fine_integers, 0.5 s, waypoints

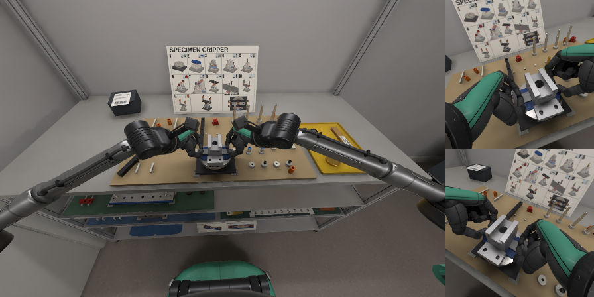R 478 -41 71, -6 45 -89, 99 14 1, 0, tips 18 36 107, 19 56 109, 7 45 62, -10 42 56, -22 42 51. L 479 48 72, 2 -45 -89, -100 -1 -1, 0, tips 19 -37 107, 19 -56 108, 6 -45 62, -10 -42 56, -22 -42 51. Base. Head -3 40. Camera 146 -4 457, 67 -4 -74, -5 -100 1
47842,-4097,7149,-18013,-20859,-4442,0,1765,3636,10691,1871,5586,10854,671,4512,6244,-984,4200,5613,-2180,4166,5067,47926,4793,7241,19773,-19593,4788,0,1900,-3701,10668,1876,-5550,10795,628,-4475,6239,-971,-4224,5582,-2197,-4182,5053,0,0,0,-517,6956

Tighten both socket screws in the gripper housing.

47863,-4100,6916,-20692,-18679,-5091,0,2088,6105,8876,2368,3369,9126,674,4432,6309,-1002,4152,5676,-2145,4168,5057,47748,4502,7002,16930,-21716,4117,0,2068,-5982,8877,2370,-3286,9045,628,-4426,6276,-980,-4242,5569,-2164,-4185,5043,-17,-7,-5,-517,6949
